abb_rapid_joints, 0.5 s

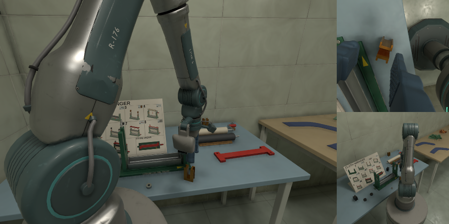R joints 33 23 132 0 26 -105, 358 -216 114, 0 0 -100, -95 31 0, 49. Torso joints 197. Base. Camera -156 -179 481, 94 8 -33, 8 -100 -2
MoveAbsJ [33.4,22.5,131.6,-0.1,25.9,-105.4], vmax, fine, tool0;
g_MoveTo 49.2;
Set_torso [197.2];
Set_base [0.0,0.0,0.0];

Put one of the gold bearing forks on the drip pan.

MoveAbsJ [32.4,29.1,132.4,-0.3,18.6,-103.1], vmax, fine, tool0;
